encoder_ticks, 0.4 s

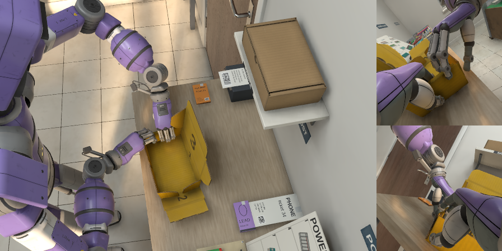R joints 38 31 -89 118 -47 -56 90, 326 80 46, 46 39 -80, 74 33 59, 37, tips 15 22 124, 24 78 126, 3 71 125, -13 72 122. L joints 75 51 -94 97 -69 37 115, 395 107 23, 1 -12 -99, -4 99 -12, 5, tips 15 -46 123, 20 -67 125, 4 -66 125, -12 -65 121. Torso joints 511. Base. Camera 392 -522 1214, 7 47 -88, 98 -18 -2
2477,2402,1039,3389,1510,1407,3074,37,15,22,124,24,78,126,3,71,125,-13,72,122,2903,2634,980,3150,1260,2469,3352,5,15,-46,123,20,-67,125,4,-66,125,-12,-65,121,511,0,0,2048

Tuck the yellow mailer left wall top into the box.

2478,2401,1038,3384,1518,1407,3073,21,15,22,124,19,62,123,5,73,125,-13,72,122,2904,2636,981,3152,1261,2471,3352,8,15,-44,123,20,-68,125,4,-67,124,-12,-67,121,511,0,0,2048
